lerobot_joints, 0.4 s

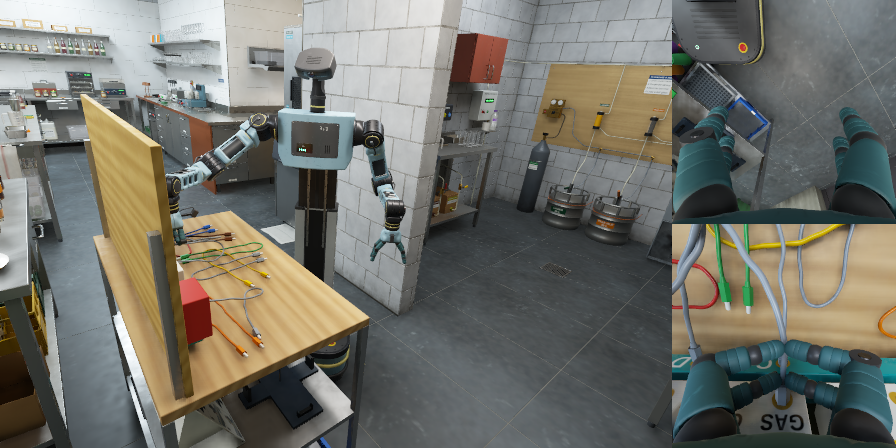R joints 44 39 -25 61 45 -95 -44, 546 -422 953, 1 -1 -100, 73 68 0, 0, tips 19 -7 110, 19 8 110, -19 8 109, -19 -10 110. L joints -29 14 14 121 18 -95 -94, 270 341 834, 0 0 -100, 0 100 0, 112, tips 19 66 131, 19 -66 131, -19 -66 131, -19 66 131. Torso joints 813. Base. Camera 1625 167 1540, -92 -3 -39, -6 100 5
{"right_j1.pos": 43.7, "right_j2.pos": 38.8, "right_j3.pos": -25.3, "right_j4.pos": 61.0, "right_j5.pos": 44.5, "right_j6.pos": -95.4, "right_j7.pos": -43.9, "right_grip.pos": 0, "right_thumb_x.pos": 18.6, "right_thumb_y.pos": -6.7, "right_thumb_z.pos": 109.6, "right_index_x.pos": 18.6, "right_index_y.pos": 8.1, "right_index_z.pos": 110.0, "right_middle_x.pos": -18.6, "right_middle_y.pos": 8.0, "right_middle_z.pos": 109.1, "right_ring_x.pos": -18.6, "right_ring_y.pos": -10.0, "right_ring_z.pos": 109.7, "left_j1.pos": -28.7, "left_j2.pos": 14.0, "left_j3.pos": 13.5, "left_j4.pos": 121.1, "left_j5.pos": 18.5, "left_j6.pos": -94.8, "left_j7.pos": -94.1, "left_grip.pos": 100, "left_thumb_x.pos": 18.6, "left_thumb_y.pos": 66.0, "left_thumb_z.pos": 131.1, "left_index_x.pos": 18.6, "left_index_y.pos": -66.1, "left_index_z.pos": 131.0, "left_middle_x.pos": -18.6, "left_middle_y.pos": -66.1, "left_middle_z.pos": 131.1, "left_ring_x.pos": -18.6, "left_ring_y.pos": 66.0, "left_ring_z.pos": 131.1, "t1.pos": 813.4, "forward.pos": 0.0, "left.pos": 0.0, "turn_left.pos": 0.0}

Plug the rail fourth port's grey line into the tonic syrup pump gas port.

{"right_j1.pos": 44.8, "right_j2.pos": 38.2, "right_j3.pos": -25.5, "right_j4.pos": 58.3, "right_j5.pos": 44.2, "right_j6.pos": -94.4, "right_j7.pos": -45.1, "right_grip.pos": 0, "right_thumb_x.pos": 18.6, "right_thumb_y.pos": -3.6, "right_thumb_z.pos": 107.5, "right_index_x.pos": 18.6, "right_index_y.pos": 3.0, "right_index_z.pos": 106.7, "right_middle_x.pos": -18.6, "right_middle_y.pos": 3.0, "right_middle_z.pos": 106.1, "right_ring_x.pos": -18.6, "right_ring_y.pos": -4.5, "right_ring_z.pos": 106.4, "left_j1.pos": -28.3, "left_j2.pos": 13.9, "left_j3.pos": 12.9, "left_j4.pos": 121.2, "left_j5.pos": 17.9, "left_j6.pos": -95.3, "left_j7.pos": -93.6, "left_grip.pos": 100, "left_thumb_x.pos": 18.6, "left_thumb_y.pos": 66.1, "left_thumb_z.pos": 131.0, "left_index_x.pos": 18.6, "left_index_y.pos": -66.1, "left_index_z.pos": 131.0, "left_middle_x.pos": -18.6, "left_middle_y.pos": -66.1, "left_middle_z.pos": 131.0, "left_ring_x.pos": -18.6, "left_ring_y.pos": 66.1, "left_ring_z.pos": 131.0, "t1.pos": 813.4, "forward.pos": -0.1, "left.pos": 0.0, "turn_left.pos": 0.0}
